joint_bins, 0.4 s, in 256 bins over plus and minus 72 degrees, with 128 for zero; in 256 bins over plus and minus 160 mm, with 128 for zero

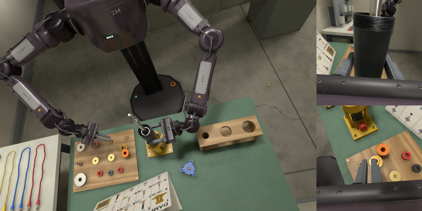R joints 78 75 -111 102 -26 17 -126, 475 -257 863, 28 59 -76, 89 -46 -2, 7. L joints 64 30 -102 63 4 59 -119, 548 -25 929, -10 -99 -10, -100 10 0, 60. Torso joints 763. Base. Camera 816 132 1745, -44 -8 -89, 25 95 -21

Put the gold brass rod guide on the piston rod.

134 112 130 125 102 108 149 150 128 128 128 128 128 128 128 115 128 128 128 128
